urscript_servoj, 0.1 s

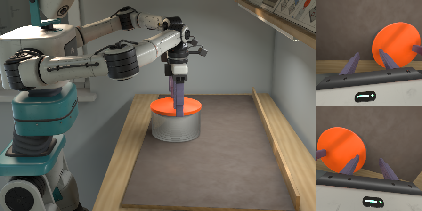R joints 98 20 -88 79 -83 96 -123, 511 -77 145, -1 0 -100, 5 -100 0, 77. L joints 107 30 -100 87 -75 89 -121, 502 138 145, 0 -1 -100, 5 -100 1, 78. Torso joints 384. Base. Camera 443 -1398 603, 0 95 -32, 100 -1 -2
servoj([1.7089, 0.3404, -1.5317, 1.3819, -1.4538, 1.6791, -2.1408]) # right
rq_move(101) # right
servoj([1.8605, 0.5192, -1.7488, 1.5229, -1.3138, 1.5465, -2.1157]) # left
rq_move(100) # left
set_torso([0.384])
set_base([0.000, 0.000, 0.0000])

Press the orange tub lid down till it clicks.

servoj([1.6954, 0.3423, -1.5381, 1.3871, -1.4640, 1.6650, -2.1389]) # right
servoj([1.8501, 0.5248, -1.7548, 1.5366, -1.3290, 1.5312, -2.1070]) # left
